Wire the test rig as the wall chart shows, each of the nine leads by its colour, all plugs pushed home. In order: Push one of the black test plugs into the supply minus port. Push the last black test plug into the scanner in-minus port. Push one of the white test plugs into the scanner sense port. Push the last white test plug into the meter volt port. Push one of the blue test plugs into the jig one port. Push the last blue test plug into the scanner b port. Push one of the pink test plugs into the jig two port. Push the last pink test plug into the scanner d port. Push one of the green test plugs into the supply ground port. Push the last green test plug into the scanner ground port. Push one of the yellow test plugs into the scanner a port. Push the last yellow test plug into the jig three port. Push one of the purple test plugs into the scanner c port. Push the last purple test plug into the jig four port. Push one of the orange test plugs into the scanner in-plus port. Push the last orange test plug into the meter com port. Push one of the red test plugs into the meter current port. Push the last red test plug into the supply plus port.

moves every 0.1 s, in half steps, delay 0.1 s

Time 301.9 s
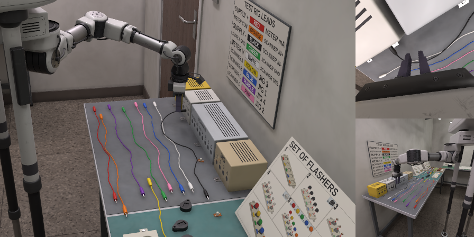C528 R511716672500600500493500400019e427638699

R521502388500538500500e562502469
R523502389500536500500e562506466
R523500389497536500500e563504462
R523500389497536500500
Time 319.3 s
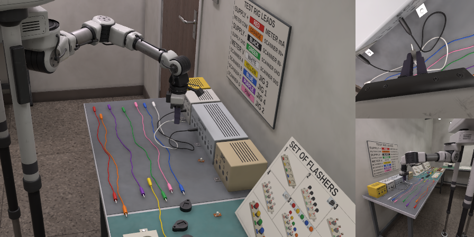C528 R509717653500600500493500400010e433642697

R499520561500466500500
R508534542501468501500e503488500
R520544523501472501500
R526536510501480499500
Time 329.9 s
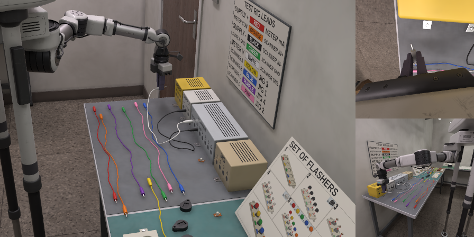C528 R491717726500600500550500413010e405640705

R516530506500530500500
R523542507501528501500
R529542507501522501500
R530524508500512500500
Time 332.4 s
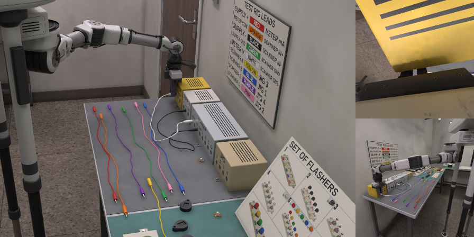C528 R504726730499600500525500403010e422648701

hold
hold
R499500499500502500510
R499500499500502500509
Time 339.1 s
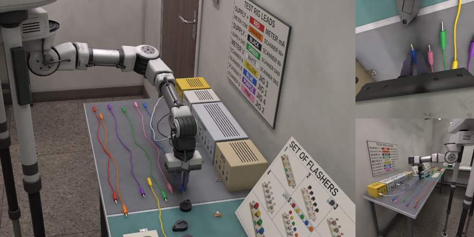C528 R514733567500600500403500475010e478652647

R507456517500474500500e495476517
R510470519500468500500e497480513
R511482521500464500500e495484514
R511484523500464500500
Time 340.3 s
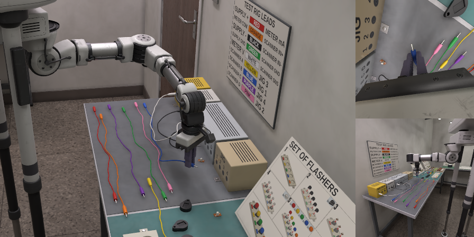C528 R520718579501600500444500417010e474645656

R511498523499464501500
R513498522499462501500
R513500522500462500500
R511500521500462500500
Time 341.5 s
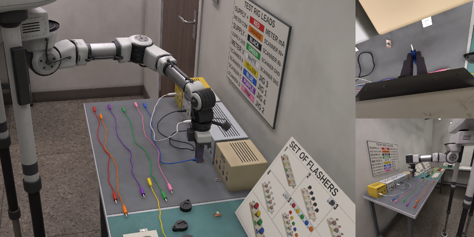C528 R529723592500600500520500402010e472649660

R523506507
hold
R503500500
hold
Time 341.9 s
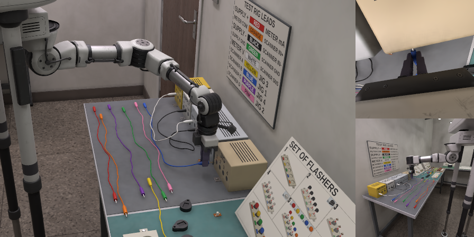C528 R533726593500600500525500403010e473651658

hold
R509500502e504490496
R516500506e505496491
R519500506e505498491
R517500505
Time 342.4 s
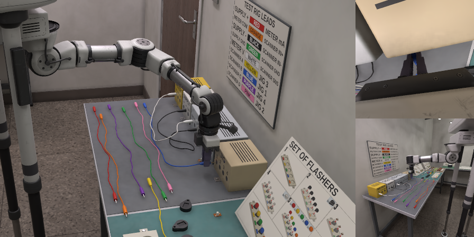C528 R535726594500600500525500403010e473650657

R517502505
R522498506
R524500506
R524500506
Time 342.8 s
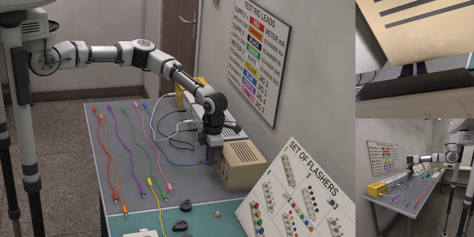C528 R538726595499600500525500403010e474650655

R524500506
R527502505
hold
R516502503
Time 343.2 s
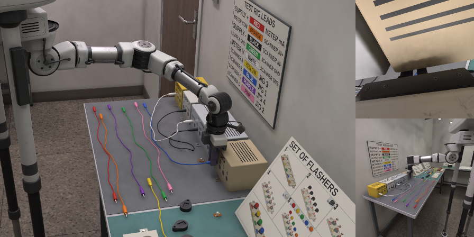C528 R540726595497600500525501403010e475651653

R509500502
R500500500
R499500499
R499500499
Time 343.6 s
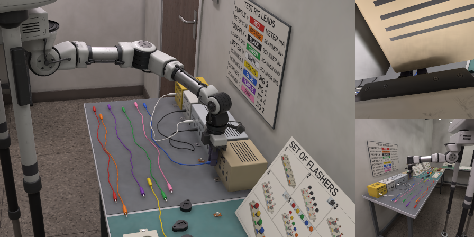C528 R541726595499600500525500403010e475651654

hold
hold
R499500499500500500510
R499500499500500500509
hold
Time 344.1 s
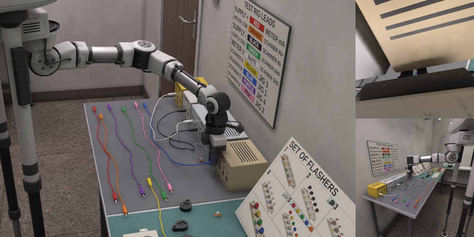C528 R541727595500600500525500403010e475651655

hold
R497488500
R493468499500498500500
R486458498500494500500e497474513
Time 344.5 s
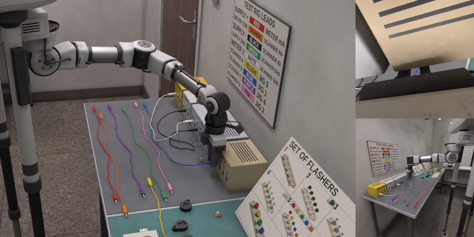C528 R540726595500600500525500403019e475650655

R474462496500488500500e495476514
R464474508500480500500e486482528
R456480528500472500500e475486547
R451490555500468500500e461492565
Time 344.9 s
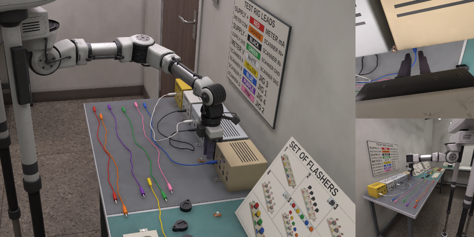C528 R535718595500600500533500406019e473646659

R453496581500468500500e447492576
R455496596500466500500e440490580
R452500599499466501500e434494575
R452504599500468503500e431498572
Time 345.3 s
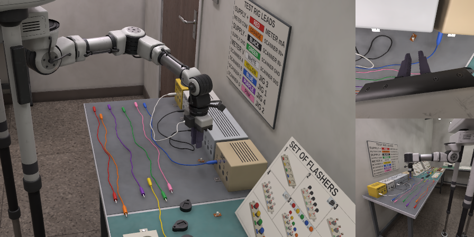C528 R525716610501600500555500416019e462643674

R457498600500468500500e427492564
R454504598501466501500e424496561
R455498599500466500500e421490556
R452504599500468503500e421498550
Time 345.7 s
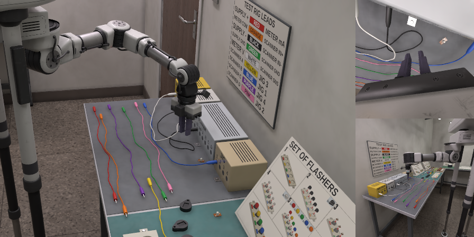C528 R515716631501600500573500432019e447642688

R455500599500468500500e421494545
R455502599500466500500e420494539
R455498599500466500500
R455498599500468500500
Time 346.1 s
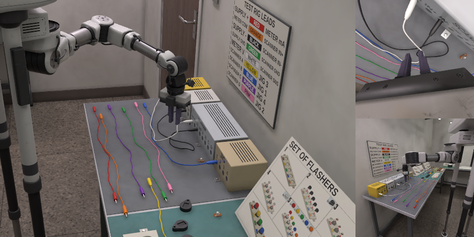C528 R505717652500600500588500452019e429642698

R454502598501468501500
R455502599501466501500e427494519
R455500599500466500500e427492516
R455500599500468500500e431494511
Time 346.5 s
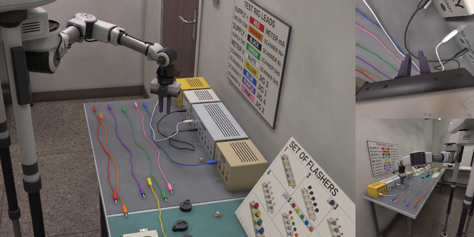C528 R496717673500600500597500475019e412641704

R455500599500468500500e435496507
R455500599500466500500e439498505
R455500599500466500500e445496502
R455500596500468500500
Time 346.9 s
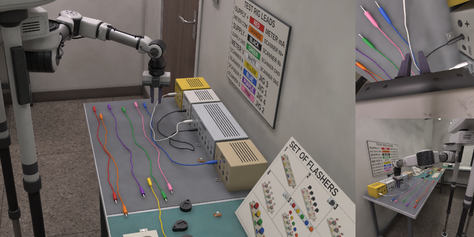C528 R486717694500600500600500499019e398640705

R459500592501470501500
R466502574501476501500
R476500554500482500500
R486500531500490500500e489496501
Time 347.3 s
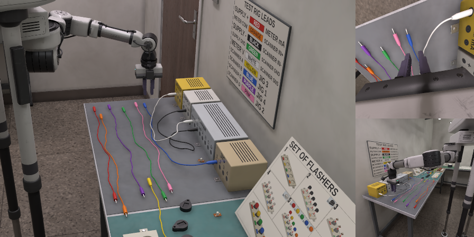C528 R477717713500600500598500520019e389641705

R495500512
hold
R500500500
hold
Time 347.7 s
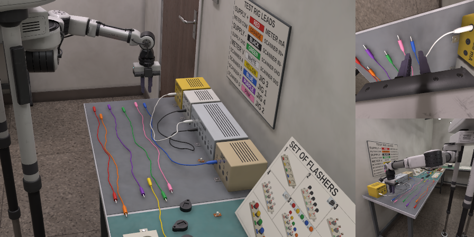C528 R475717716500600500597500525019e388641705

R497508500
R497524500
R496542499500498500500
R494554500
R496558499e499526499
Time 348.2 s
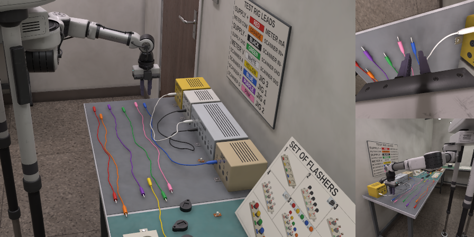C528 R475722716500600500597500525019e387643705

R497556500e501524499
R500546500e504524498
R500532500e501516499
R500518500
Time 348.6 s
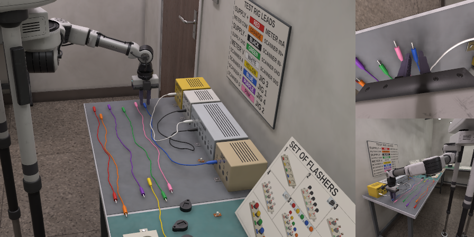C528 R474733716500600500597500525019e388649705

hold
hold
R500504500500500500481
hold
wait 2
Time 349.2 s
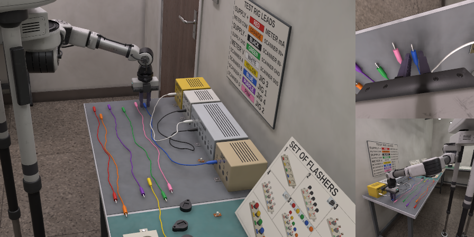C528 R474735717500600500597500525019e388650705

hold
hold
R503504500
hold
R503492500
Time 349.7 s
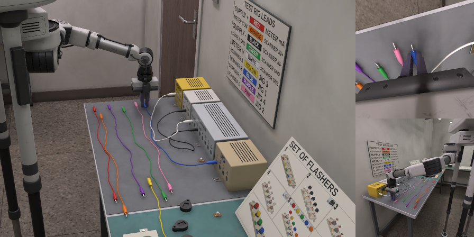C528 R474735717500600500597500525010e388650705

R501472499
R504450490500504500500
R510436477500510500500e503460503
R516442466500516500500
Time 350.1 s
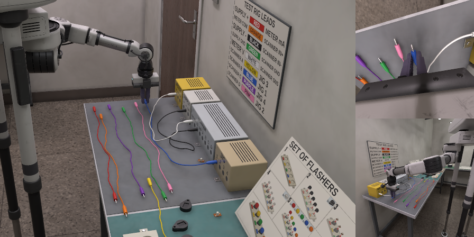C528 R475728715500600500597500523010e388648705

R521458458500518500500
R525472445499522501500
R531478431499530501500
R538484421500534500500e538492502
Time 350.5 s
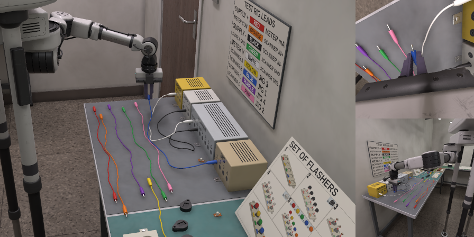C528 R479719705500600500600500509010e390642706

R539490417500536500500e545492500
R539494417500536500500e549496498
R539498414500536500500e554502497
R539500414499536499500e556502497
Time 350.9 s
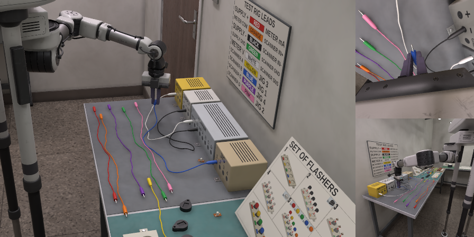C528 R488717688500600501598500482010e400640705

R540500415499538499500e560502492
R539500417500538500500e563502489
R539500414500536500500e569504486
R540500415500536500500e571502483
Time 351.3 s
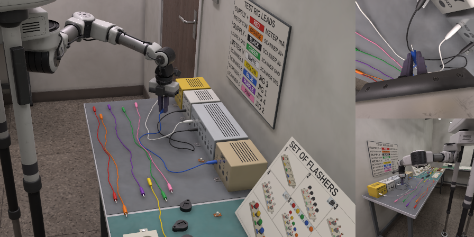C528 R496717670500600500590500456010e412641704

R540500415500536500500e571504477
R540500415500536500500e571508474
R540500415499538499500e572504470
R540500415499538499500
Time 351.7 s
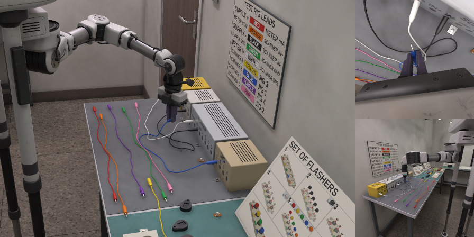C528 R505717652500600500575500434010e428642699

R539500417500536500500
R539500417500536500500
R540500415500536500500e571504453
R538508427500536500500e561504455
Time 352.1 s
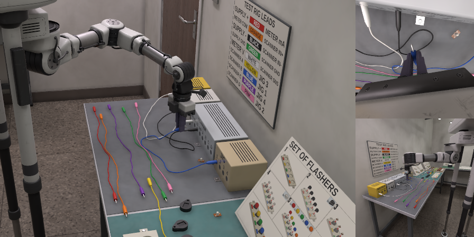C528 R513717634500600500554500416010e443643691

R533520444500536500500e550510461
R531534468499532499500e534520471
R531544490499528499500e520526480
R531534504500520497500
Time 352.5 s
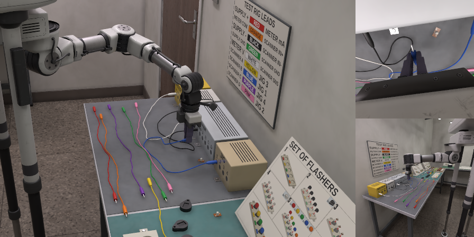C528 R521722624500600500532500405010e454646683

R527522505501510499500
R522508506
hold
hold
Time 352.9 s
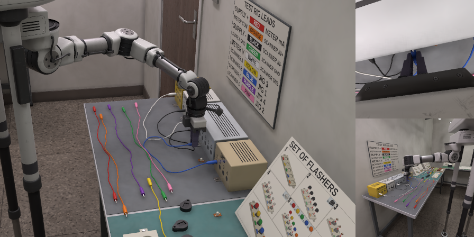C528 R526727625500600500525500403010e456648680

R501498501
hold
hold
hold
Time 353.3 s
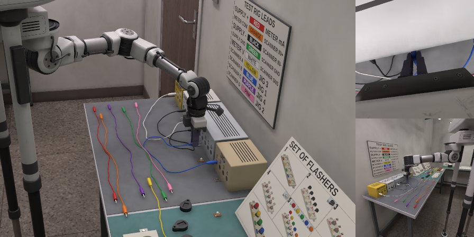C528 R526726625500600500525500403010e456648680

R506500502500502500500
R513500503
R516500503
R516500503
R517500505
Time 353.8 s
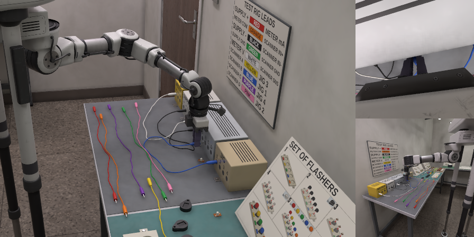C528 R528726626500600500525500403010e457649679

R520500504
R523500504
R524500506
R523500504
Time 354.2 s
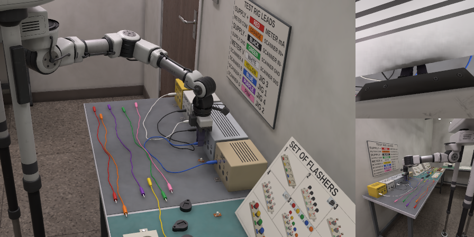C528 R531726626500600500525500403010e459649677

R524500506
hold
hold
R507500501
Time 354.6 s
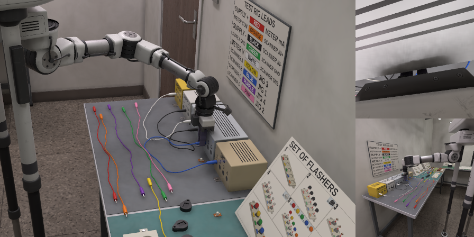C528 R532726627498600500525501403010e460650676

R499500499e496490507
hold
R499500499
hold
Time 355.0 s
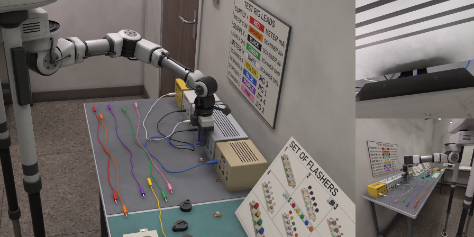C528 R532726627500600500525500403010e460648677

hold
R499500499500500500510
R499500499500500500509
hold
hold
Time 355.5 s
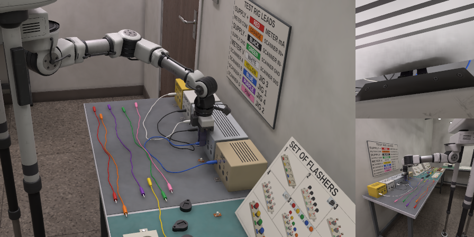C528 R532726627500600500525500403012e460648677

hold
hold
R500496500
R496478499500502500500
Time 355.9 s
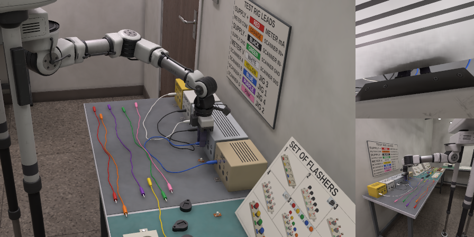C528 R532726627500600500525500403019e460648677

R490462496500504500500
R480460496500510500500
R471468490500516500500
R468478482500522500500
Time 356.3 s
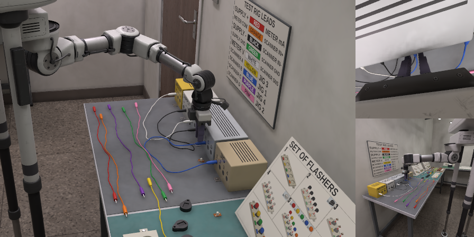C528 R529719626501600500520500402019e458646679

R467484474500528500500e496488504
R472492462499534501500e505486497
R477498453499536501500
R480502450501536501500
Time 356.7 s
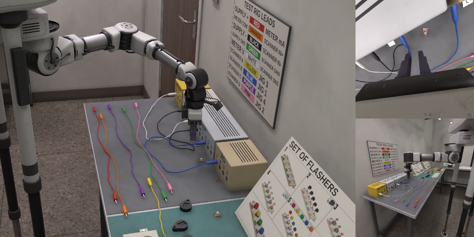C528 R523717619500600500498500400019e457643680

R481498449500536500500
R481500449500536500500
R480502450500536500500
R480502450500536500500
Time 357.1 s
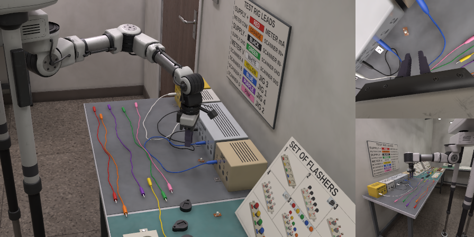C528 R519717609500600500472500404019e460643676

R481502449500536500500e518496476
R483500450500536500500
R481502449500536500500
R480504450500538500500
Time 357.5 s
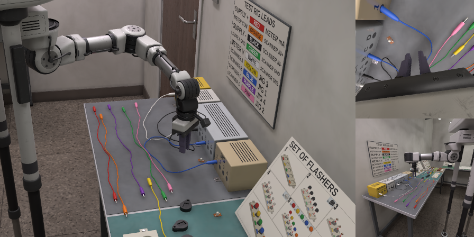C528 R515717598500600500448500415019e464642672

R483500450500538500500
R483500450500536500500
R481500449500536500500e520498472
R480500450500536500500e522492466
